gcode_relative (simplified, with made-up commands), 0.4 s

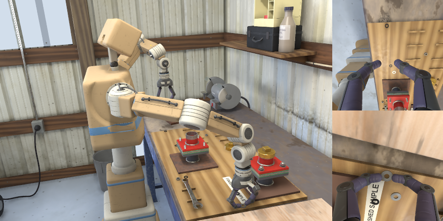R 430 -461 14, 0 0 -100, -99 -17 0, 18, tips 0 -19 130, 0 15 131. L 300 295 242, 0 0 -100, 100 0 0, 27, tips 0 22 146, 0 -21 147. Base. Camera -5 -1338 740, 17 93 -32, 98 -20 -7

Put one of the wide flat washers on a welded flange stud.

T1 G91 G1 X-0.4 Y3.2 Z10.4 A0.0 B0.1 C0.5 S3.3
T2 G91 G1 X0.0 Y0.0 Z0.0 A0.0 B0.0 C0.0 S26.9
